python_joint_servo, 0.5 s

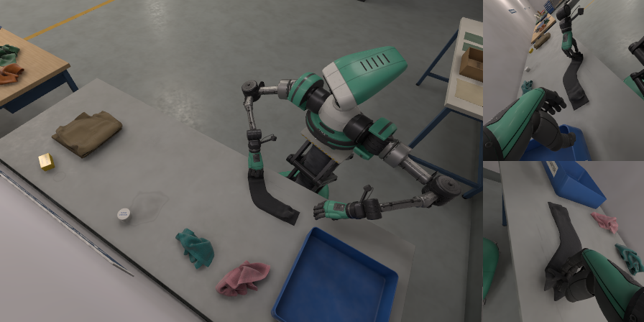R joints 52 62 -57 123 72 -61 -6, 417 -133 40, -4 -7 -100, 51 86 -8, 2, tips 16 41 122, 21 58 125, 4 59 124, -13 55 122, -28 57 110. L joints 117 89 -104 119 116 -65 -41, 408 273 173, 1 0 -100, -39 92 0, 52, tips 15 -13 124, 21 -81 125, 4 -81 125, -13 -81 121, -27 -83 109. Torso joints 241. Base. Camera 991 308 1161, -41 -40 -82, -75 66 5
right.servo_j([0.900, 1.075, -0.993, 2.139, 1.249, -1.071, -0.102])
right.gripper.move(0.002)
right.move_thumb(0.016, 0.041, 0.122)
right.move_index(0.021, 0.058, 0.125)
right.move_middle(0.004, 0.059, 0.124)
right.move_ring(-0.013, 0.055, 0.122)
right.move_little(-0.028, 0.057, 0.110)
left.servo_j([2.037, 1.556, -1.821, 2.079, 2.021, -1.127, -0.723])
left.gripper.move(0.052)
left.move_thumb(0.015, -0.013, 0.124)
left.move_index(0.021, -0.081, 0.125)
left.move_middle(0.004, -0.081, 0.125)
left.move_ring(-0.013, -0.081, 0.121)
left.move_little(-0.027, -0.083, 0.109)
torso.move(0.241)
base.move(0.000, 0.000, 0.000)

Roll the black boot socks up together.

right.servo_j([1.130, 0.797, -1.109, 1.971, 1.216, -1.499, 0.008])
right.gripper.move(0.000)
right.move_thumb(0.017, 0.047, 0.120)
right.move_index(0.021, 0.053, 0.123)
right.move_middle(0.004, 0.057, 0.123)
left.servo_j([2.040, 1.557, -1.819, 2.080, 2.023, -1.130, -0.721])
left.move_middle(0.004, -0.081, 0.126)
left.move_ring(-0.013, -0.080, 0.121)
torso.move(0.240)
